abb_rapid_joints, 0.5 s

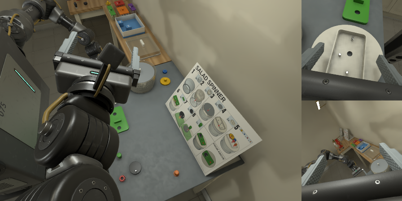R joints 89 48 -43 142 -42 -5 -36, 388 -53 603, 27 96 -7, 91 -28 -31, 110. L joints 45 81 -91 107 -26 29 -154, 321 364 61, 7 -78 -63, -100 -9 0, 110. Torso joints 860. Camera 395 -358 818, 16 56 -81, 96 -29 -2
T_ROB_R: MoveAbsJ [89.1,47.6,-42.5,142.1,-42.2,-5.3,-36.5], vmax, fine, tool0;
T_ROB_R: g_MoveTo 110.0;
T_ROB_L: MoveAbsJ [45.0,81.1,-91.1,107.0,-25.8,28.7,-154.2], vmax, fine, tool0;
T_ROB_L: g_MoveTo 110.0;
Set_torso [859.6];

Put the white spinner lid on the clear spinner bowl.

T_ROB_R: MoveAbsJ [89.3,47.6,-42.5,142.2,-42.3,-5.3,-36.3], vmax, fine, tool0;
T_ROB_L: MoveAbsJ [46.6,76.0,-96.8,104.6,-22.1,26.1,-153.8], vmax, fine, tool0;
T_ROB_L: g_MoveTo 103.0;
